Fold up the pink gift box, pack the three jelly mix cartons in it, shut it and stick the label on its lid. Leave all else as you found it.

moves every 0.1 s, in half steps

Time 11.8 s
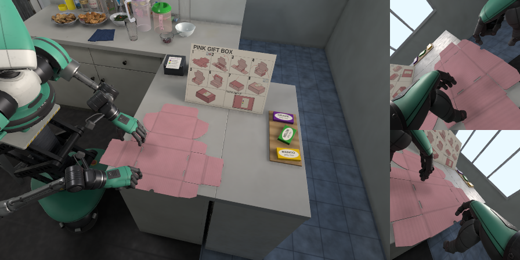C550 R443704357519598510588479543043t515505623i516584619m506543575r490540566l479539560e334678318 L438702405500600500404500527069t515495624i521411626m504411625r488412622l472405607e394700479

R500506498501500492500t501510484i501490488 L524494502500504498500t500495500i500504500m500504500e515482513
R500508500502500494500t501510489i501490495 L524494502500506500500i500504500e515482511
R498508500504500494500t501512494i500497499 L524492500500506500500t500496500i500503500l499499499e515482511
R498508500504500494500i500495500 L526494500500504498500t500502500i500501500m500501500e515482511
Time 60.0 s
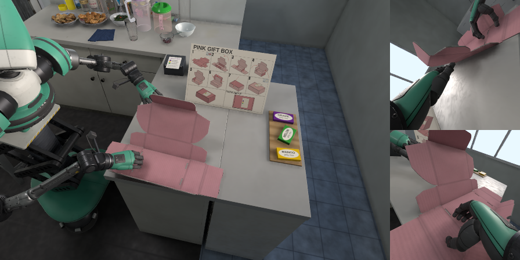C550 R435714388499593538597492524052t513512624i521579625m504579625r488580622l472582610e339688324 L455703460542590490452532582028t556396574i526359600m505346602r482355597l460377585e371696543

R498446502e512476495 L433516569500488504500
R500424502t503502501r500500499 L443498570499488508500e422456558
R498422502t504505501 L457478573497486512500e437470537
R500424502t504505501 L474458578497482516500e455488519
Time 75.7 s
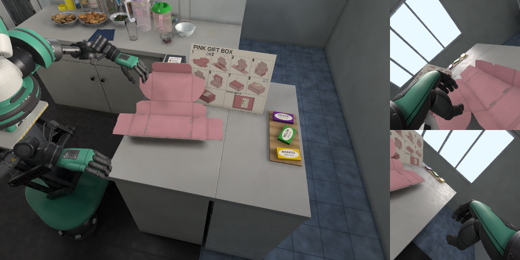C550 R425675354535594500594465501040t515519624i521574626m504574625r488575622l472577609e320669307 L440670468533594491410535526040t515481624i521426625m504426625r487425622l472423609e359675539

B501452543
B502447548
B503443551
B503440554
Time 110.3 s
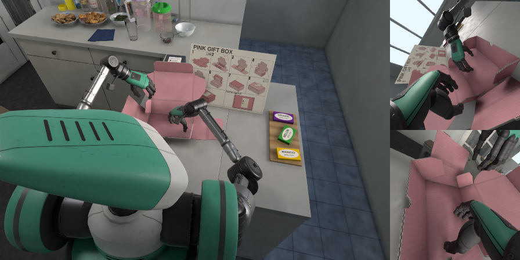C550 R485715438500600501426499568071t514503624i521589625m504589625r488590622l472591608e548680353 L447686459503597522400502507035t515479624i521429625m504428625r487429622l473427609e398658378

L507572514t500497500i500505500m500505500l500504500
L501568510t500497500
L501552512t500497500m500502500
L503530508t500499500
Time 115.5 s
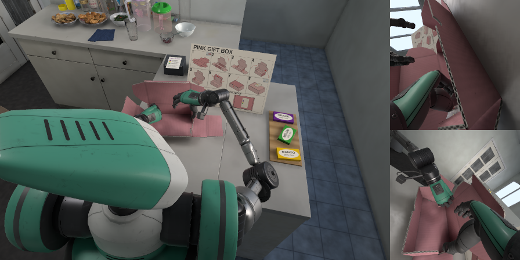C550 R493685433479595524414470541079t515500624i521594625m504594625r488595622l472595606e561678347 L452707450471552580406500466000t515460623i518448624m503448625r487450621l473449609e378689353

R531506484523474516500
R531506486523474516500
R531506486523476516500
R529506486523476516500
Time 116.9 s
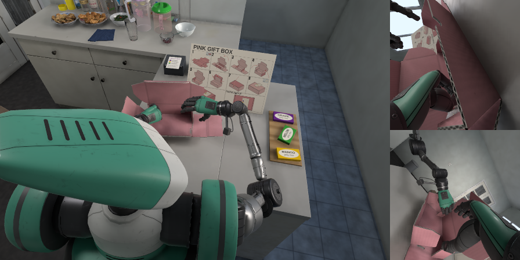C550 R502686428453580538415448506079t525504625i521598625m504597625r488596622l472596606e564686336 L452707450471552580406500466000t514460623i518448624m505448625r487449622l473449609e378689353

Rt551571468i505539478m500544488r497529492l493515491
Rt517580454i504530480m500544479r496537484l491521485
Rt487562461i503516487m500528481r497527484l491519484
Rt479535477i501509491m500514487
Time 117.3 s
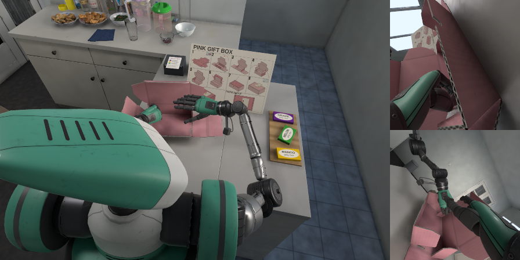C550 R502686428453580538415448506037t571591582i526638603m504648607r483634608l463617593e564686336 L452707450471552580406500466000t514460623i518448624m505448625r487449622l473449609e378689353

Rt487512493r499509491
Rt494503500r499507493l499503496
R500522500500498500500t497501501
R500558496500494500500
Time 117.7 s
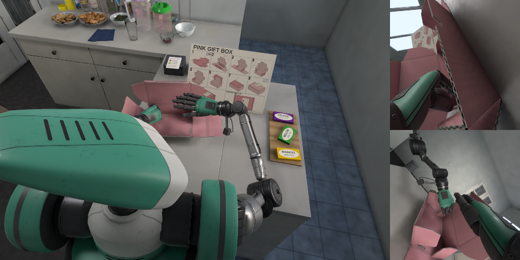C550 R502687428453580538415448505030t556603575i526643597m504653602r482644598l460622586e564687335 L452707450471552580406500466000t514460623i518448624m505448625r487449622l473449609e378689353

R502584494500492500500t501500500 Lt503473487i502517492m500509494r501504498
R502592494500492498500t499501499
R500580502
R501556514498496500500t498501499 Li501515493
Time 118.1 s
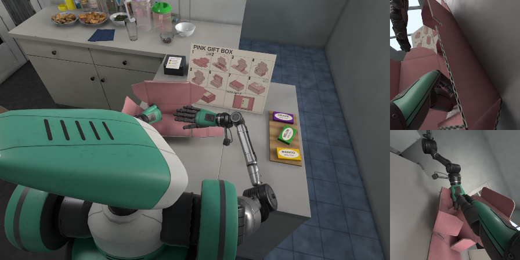C550 R502705427452580535415448501029t556604575i526643597m504653602r482644598l460623585e560692333 L452707450471552580406500466000t514460623i519448625m506448624r488449622l473449609e378689353

R502538524494498500500
R500526528490500501500t501499500 Lt503473487i500514494
R500520528484500503500t501500500 Li497510495m499509495
R500516528480502503500
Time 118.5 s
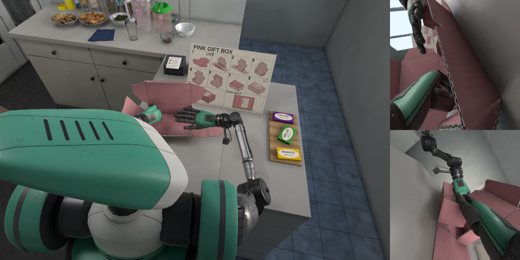C550 R502712432450581529416446504029t555604574i526643597m504653602r482644598l460623585e556690339 L452707450471552580406500466000t515460623i524448625m506448624r488449622l473449609e378689353

R500518528474502504500
R500520528468500506500 Lt505474487i498513494
R498520524468500506500t501499501
R497522518472502504500 Li499514494
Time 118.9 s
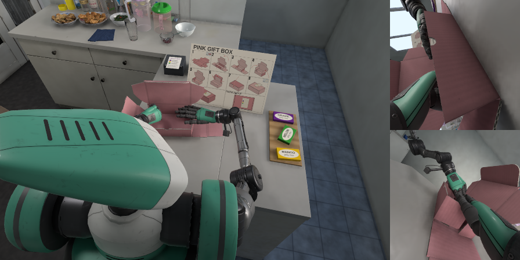C550 R502715437446583510418445516028t555605573i526643597m504653602r482644598l460623585e549684349 L452707450471553580406500466000t514460623i521447625m504448624r488449622l473449609e378689353

R497524510478500502500t502498502
R498524502484500501500t501498502
R494524496490500501500
R488522497l500500501
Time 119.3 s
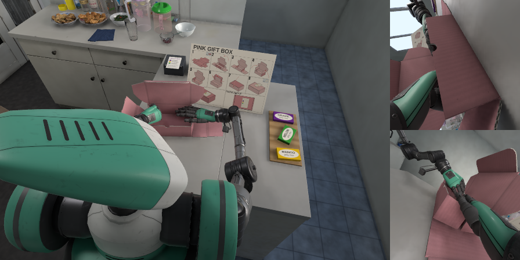C550 R501717438444583499420445523028t553605573i526643597m504653602r482644598l460623585e545680355 L452707450471552580406500466000t514460623i522447625m504448624r488449622l473449609e378689353

R486522497498500498500
Rt502498503
R494522496t502498503l499499502
Rt503498502 Lt506474487i498513494
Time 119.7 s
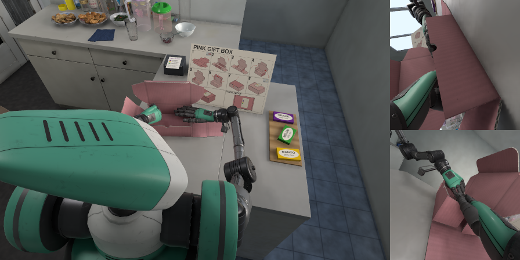C550 R499717438443582500420445523028t554605574i526643597m504653602r482644598l460625582e545681354 L452707450471552580406500466000t514460623i522447625m504448624r488449622l473449609e378689353

Rt504497502l499498503
Rt504497502l499497503
Rl499497503
Rl499498502 Lt503486495i498507498m500504498r500503499
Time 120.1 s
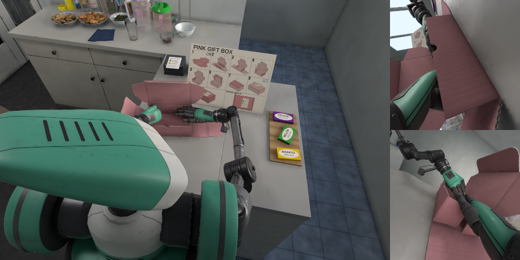C550 R499717438444583500420445523028t555604574i526643597m504653602r482644598l460623584e545681354 L452707450471552580406500466000t514460623i523447625m504448624r488449622l473449609e378689353

Rl500497502 Lt499500500i499500500m500501500r500501500
Lt500501500i500499500m500499500r500499500l500499500
Rt504497503l500498502 Lt501501500i501498500m500498500r500498500l500498500
Rl500498502 Lt502501500i501498500m500498500r500497500l500497500
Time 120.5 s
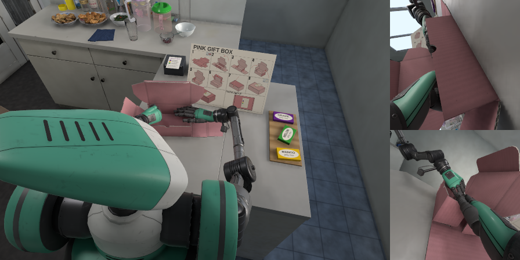C550 R499717438444583499420445524029t556604574i526643597m504653602r482644598l460621586e544681355 L453707450471553580406500466001t513462624i522446625m504446625r487447622l473448609e378689353

Rl500499501 Lt502502500i501497500m500497500r500497500l500496500
Rt504496503l500498502 Lt502509500i500492500m500491500r501490500l501492500
Lt502511500i499492500r500490500l500490500
Rt503497503l499500501 Lt502512500r500492499
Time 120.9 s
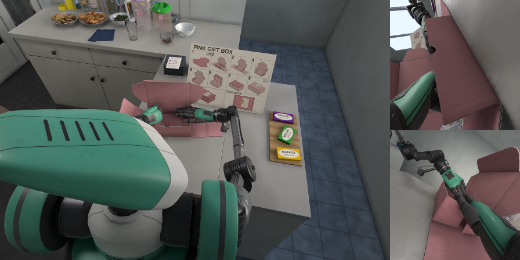C550 R499717438444583499419446523030t557603574i526643597m504653602r482644598l461621586e544681355 L453708449470553579406499465014t515467624i523439625m504439625r488439622l473440609e378689353

Lt501509500i499497500m500497500l499493500
Rt502498503 Lt501507500i499499500
Rt499498503 L494502506500500500500t500506501
Rt500498503l499499502
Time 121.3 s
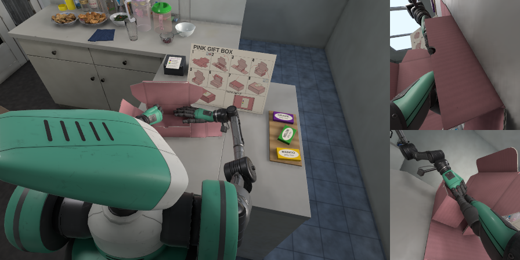C550 R499717437444583499419445523031t560602574i526643597m504653602r482644598l460622585e545681354 L453708449470553579406500465023t517474624i521436625m504436625r487435621l472433609e379689353

Lt499503501
Rl499499502 L498484500t499504500i500498500m500498500r500498500l500498500
Rt498499502l499499502 L506454494t498504500
Rt497500502l500497503 L509426489t498509500i500493500m500493500r500493500l500493500
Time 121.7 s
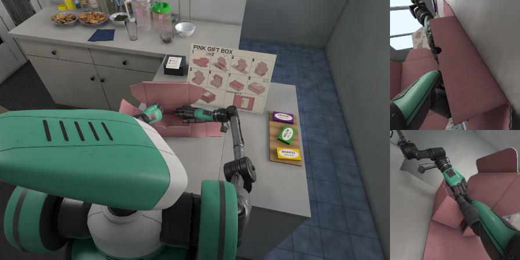C550 R499717438444583500419445522030t557603575i526643597m504653602r482644598l460624584e545681354 L453703448470553579406500465028t516477624i521435625m504434625r487434621l472432609e378688354

L505414488t499502500
Rt499499502l499498502 L493412488498500498500t500502500i500493500m500493500r500493500l500493500
Rt499499502l499498502 L479420490494502496500t500505500i500490500m500491500r500490500l500491500
L467442492487504491500t500508500i500490500m500490500r500490500l501493500
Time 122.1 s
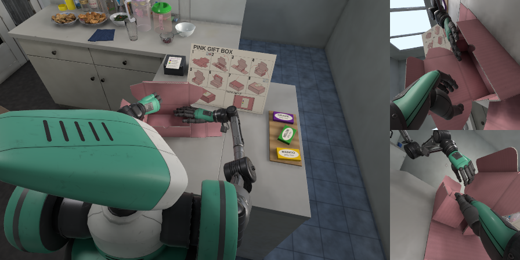C550 R499717437444583499419445523029t555604574i526643597m504653602r482644598l460623585e545681354 L452685445472555579406500466041t515482624i521426625m504426625r487425621l472423609e376682358

Rt499499502 L456472497479508486500l500494500
L450494500472510480500l500496500
Rt498499502 L446500502470510478500
Rt500499503 L446504502470510476500
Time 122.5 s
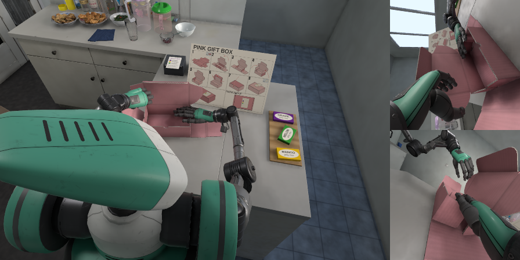C550 R499717437444583500419445523029t554604574i526643597m504653602r482644598l460622585e545681354 L442681443485571569404508472055t515488624i521419625m504418625r487418621l472416609e367677355

Rt501499503 L446504502470510476500
L446506502468510476500
L448506502468512476500
Rt500498503 L448506502468512476500
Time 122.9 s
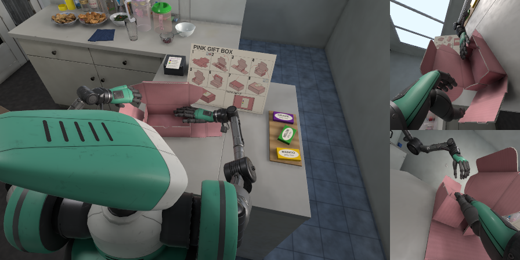C550 R499717437444583499419445523029t556604574i526643597m504653602r482644598l460622585e545681354 L431682442504585552405519476055t515489624i521419625m504418625r487418621l472416609e360673351

Rt499498503l500499501 L446506502470510478500
L446506502470510478500
Rl500499502 L446506502468510476500
Rl500499502 L448506502468512476500
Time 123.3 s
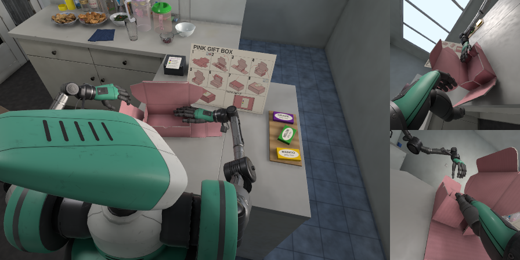C550 R499717438444583499419445523029t554604575i526643597m504653602r482644598l460623585e545681354 L420683441523592531407531478055t515489624i521419625m504418625r487418621l472416609e359673350

Rt502498502l500499502 L448506502470512478500
Rl500499501 L452518504475508482500
Rl499499501 L460542503481506485500
Rt502499502l499497504 L474546502487504491500
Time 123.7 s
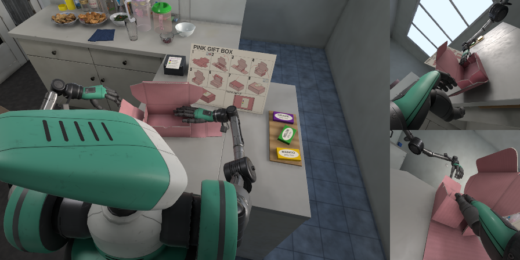C550 R499717438444583500419445522029t554604575i526643597m504653602r482644598l461625583e545681354 L410687440538591513411540478055t515489624i521419625m504418625r487418621l472416609e362673353

Rt502499501 L488526503
Rt501499501
hold
Rl498497503
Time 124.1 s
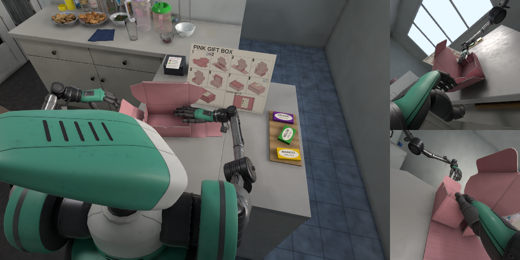C550 R499717438444583500419445522029t555604574i526643597m504653602r482644598l461624584e545681354 L409690440540591510412541478055t515489624i521419625m504418625r487418621l472416609e362674353

Rt500499502 L502514504
Rt501499502 L506536502
Rt500499502 L510548501
Rt501499502l499497502 L518550501498500502500i501495501
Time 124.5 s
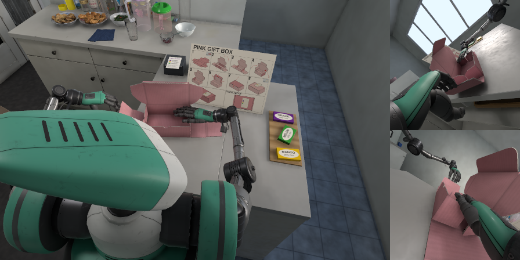C550 R499717437444583500419445523029t555604574i526643597m504653602r482644598l459623585e545681354 L409695440540591511412542478053t515489624i520423625m504418625r487418621l472416609e363676352

Rl500497502 L530530502i501494501
Rt501498502 L542504501
Rt502498502l500497502 L546480503i500499500
Rt500498503l500499501 L546472503500502500500i500501500
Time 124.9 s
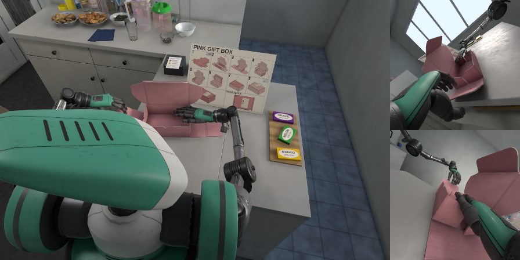C550 R499718438444583499419445523028t556604573i526643597m504653602r482644598l460620586e545681354 L417697440539591510411540477056t515489624i521417626m504418625r487418621l472416609e365677353

L546476503e507492514
Rl500501500 L550484502500502500500
L552488502500502500500
Rt501498503 L554494502500502500500
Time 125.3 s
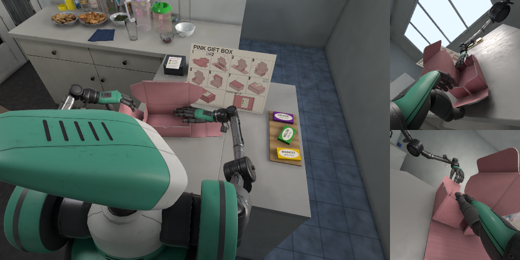C550 R499717438444583499419446523029t555604574i526643597m504653602r482644598l460622585e545681354 L427693440539591509411540479056t515489624i521418626m504418625r487418621l472416609e367677356

L554498504500502500500
L554502504500502500500
Rt500498503 L550508504500502502500
Rl500499502 L550512502500502502500t501499500
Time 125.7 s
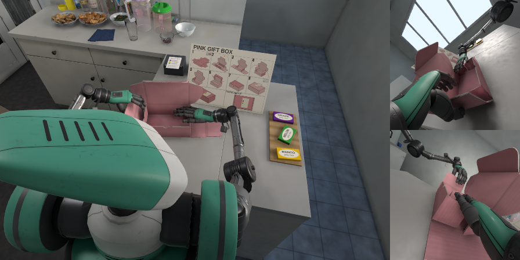C550 R499717438444583499419446523029t556604574i526643597m504653602r482644598l460622585e545681354 L439693440539592509410540480056t515489624i521418626m504418625r487418621l472416609e372678359

L538512503500502502500
Rt500498503 L518506503
Rl500499502
Lt500498500
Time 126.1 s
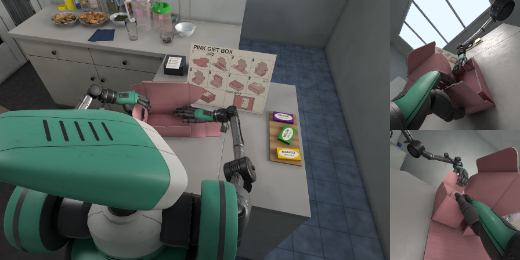C550 R499717438444583500419445523029t555604575i526643597m504653602r482644598l461624584e545681354 L443694440538592508410539481056t515489624i521418626m504418625r487418621l472416609e374678360

Rt500499502
Rt500499502l499498502
Rl499497503 L496488500
Rt501499501l499497504 L484462497500496498500
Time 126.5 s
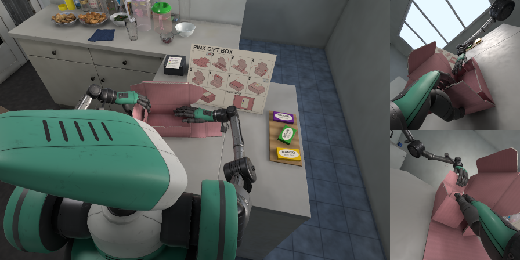C550 R499717438444583500419445522029t555604575i526643597m504653602r482644598l461624584e545681354 L443693440538592508410539481055t515488624i521418626m504418625r487418621l472416609e374678360

L472444496500492498500
Rl498497503 L464442497500492498500t500500501
Rl498497502 L452454500t500501500
L434474501e469480486
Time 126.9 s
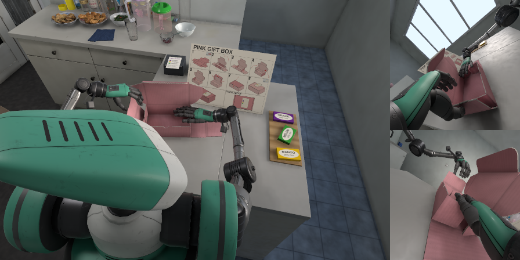C550 R499717438444583500419445522029t555604574i526643597m504653602r482644598l460623585e545681354 L435681439539591511411541477055t515488625i521418626m504418625r487418621l472416609e369675358

L420492502
Rt501498502l500497502 L414504502498500500500
Rt501498502 L414514504
Rl500498502 L414524504t500499500
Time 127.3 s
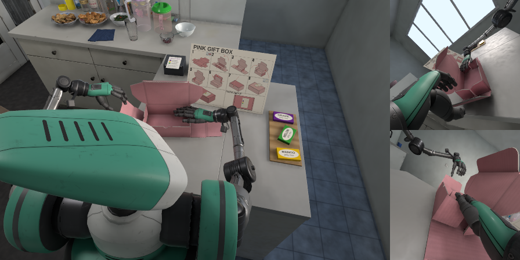C550 R499717438444583499419446523029t554604574i526643597m504653602r482644598l460620586e545681354 L417681439539591511412541477056t515489624i521418626m504418625r487418621l472416609e363672354

Rl500500501 L426536503
Rl500501500 L446548502
Rl500500501 L468560502
Rt501498503l500499502 L488574503
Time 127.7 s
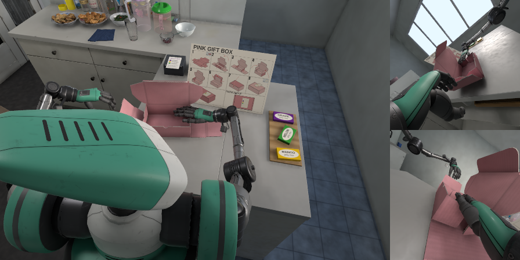C550 R499717438444583499419446523029t554604574i526643597m504653602r482644598l460623585e544681354 L404690439539591510412541477055t515488624i521418626m504418625r487418621l472416609e361673351

Rt500498503 L498562502
L500532502
Rt499499502l499499502
Rt499499502 L502502502500500500500
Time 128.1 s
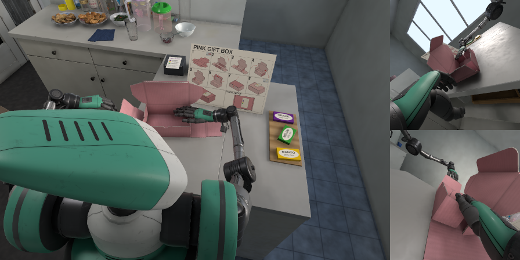C550 R499717438444583500419445523029t553604574i526643597m504653602r482644598l460623584e545681354 L404699439539591510412540477055t515488624i521418626m504418625r487418621l472416609e362676350

hold
Rt499499502l499497504
Rl500496505 L512504505
Rl500495505 L533510510
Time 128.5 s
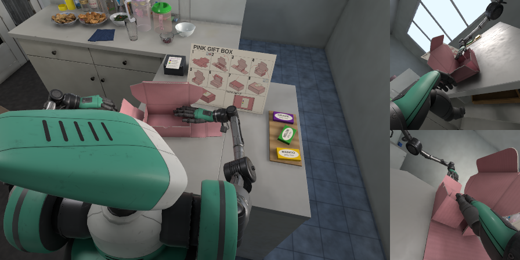C550 R499717438444583500419445522029t552604575i526643597m504653602r482644598l460624584e545681354 L405699439539591511412541477055t515488624i521418626m504418625r487418621l472416609e362676350

Rt500500501 L549506510e509504509
L553492508
Rt499500501l499499501 L548480504500502500500
Rt499499502 L548472502
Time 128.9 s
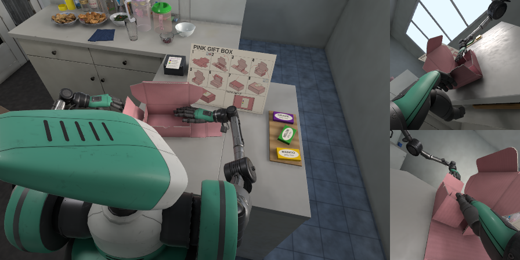C550 R499717437444583500419445523028t552605574i526643597m504653602r482644598l461621586e545681354 L415697440539591510411540477055t515488624i521418626m504418625r487418621l472416609e364677352

Rt497500502l498500500 L550474502
Rt497500502 L552482504500502500500
L554488504
Rt499499502 L556492504500502500500m500500501
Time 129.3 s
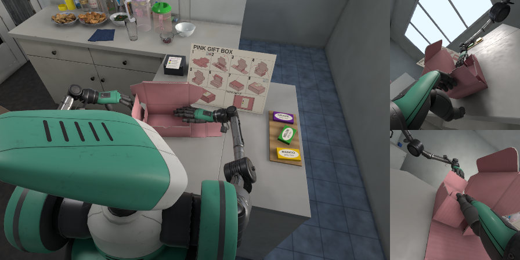C550 R499717437444583500419445522027t551606574i526643597m504653602r482644598l459623585e545681354 L426693440539591510411541479055t515488624i521418626m504419625r487418621l472416609e367677355

L556498504500502500500
Rl500499502 L554504504500502500500m500499501
Rt499499503 L552508504498502502500
Rt498499503 L558516502498504502500i500496500m500497500
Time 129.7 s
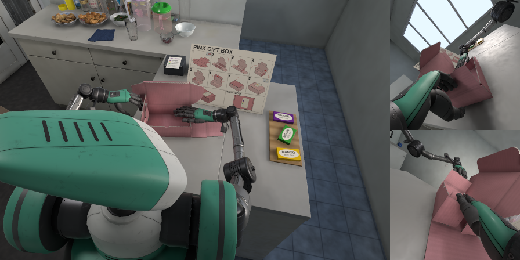C550 R499717437444583500419445522028t551605574i526643597m504653602r482644598l459624584e545681354 L437692440540591509411541479051t515488624i521423625m504422625r487418621l472416609e371678358

Rt499499502l500497504 L550518502498504504500i500494500m500495500
Rt500498502l501496505 L528512502
Rt501498502l501495505 Li500496500m500499500
Rt500499501l500497503 Li500494500m500501500
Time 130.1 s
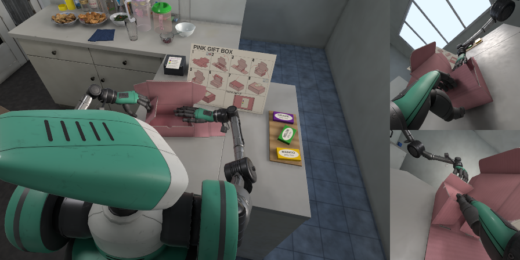C550 R499717438444583501419445522028t550605575i526643597m504653602r482644598l461623586e545681354 L443694440538592508410539481054t515488624i521420625m504417625r487418621l472416609e375679360

Rl500496503
Rt500500501l499499500 Li501495500
Rt500499502
Rt499499502l499499501 L510508503500502502500t500497500i501500500m500501500r500501500l500501500
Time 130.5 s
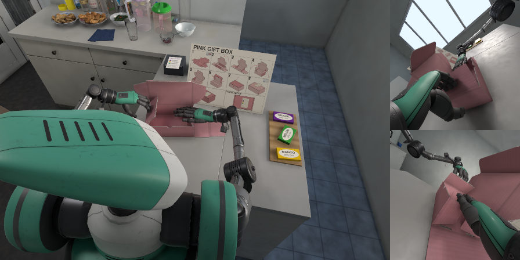C550 R499718437444583499419445523027t550606574i526643597m504653602r482644598l460621586e545681354 L443694440538592508410539481054t515488624i521419625m504418625r487418621l472416609e374679360

Rt500499502 L527516506498504504500t500492500i500504500m500502500
Rt500499503 L536520505498506506500t500491499i500504500l500501500
Rt500499503 L538524505499506510500t500502500i500498501m500501500
Rt501498503 L531526506497508514500t500503500i500497501m500502500r500503500l500503500
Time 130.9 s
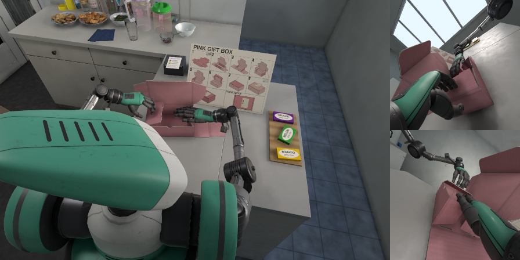C550 R499717437444583499419445523027t552606574i526643597m504653602r482644598l460621586e545681354 L449697440535594506408535484044t515481624i521424625m504420625r487419621l472417609e379678363

Rt498498503l500499501 L519530509496512520500m500502500
Rt499498503 L509524507497510518500m500502500
Rt502497503l500500501 L504516506499506510500
Rt502498503
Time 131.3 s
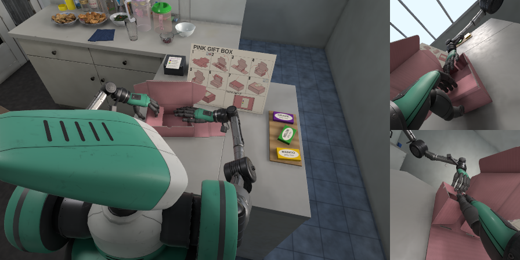C550 R499717437444583499419445523027t550605574i526643597m504653602r482644598l460621586e545681354 L452701441525597503404525490047t515485624i521422626m504423625r487422621l472420609e384676367

L500506504500500502500
Rt501498502l499500500 Lm500500501
Rt503497502
L498510504499502508500t500495500i500505500m500499501r500505500l500504500
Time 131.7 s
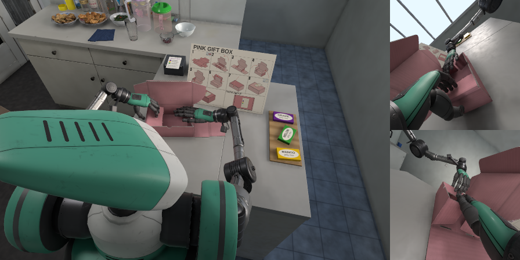C550 R499717438444583500419445523028t551605575i526643597m504653602r482644598l460623585e545681354 L452701441524597503404525490047t515485624i521422626m504423625r487422621l472420609e384676367

Rt502498502 L496518506497506520500
Rt501499502l500499501 L499524508496508528500l500504500
L499526510496504530500t500495499i500503499m500503499r500503500l500504500e520472521
Rt500499502l500499502 L501528512498500524500m500503499l500503500
